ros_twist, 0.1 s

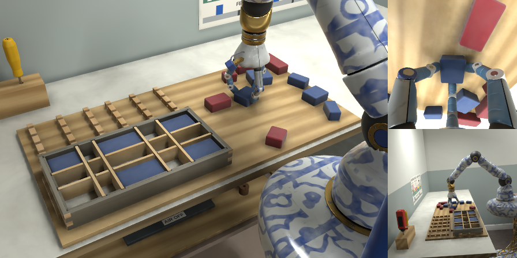R 537 -90 839, 0 0 -100, 98 -21 0, 47, tips 0 -33 146, 28 19 146, -24 13 144. Base. Camera -208 515 1427, 69 -40 -60, -50 -87 0

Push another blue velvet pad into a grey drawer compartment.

twist: {linear: {x: 0.000, y: 0.000, z: 0.039}, angular: {x: 0.00, y: 0.00, z: 0.00}}
gripper: {position: 0.032}
thumb: {thumb_x: 0.000, thumb_y: 0.000, thumb_z: 0.000}
index: {index_x: 0.000, index_y: 0.000, index_z: 0.000}
middle: {middle_x: 0.000, middle_y: 0.000, middle_z: 0.000}
cmd_vel: {linear: {x: 0.000, y: 0.000}, angular: {z: 0.00}}
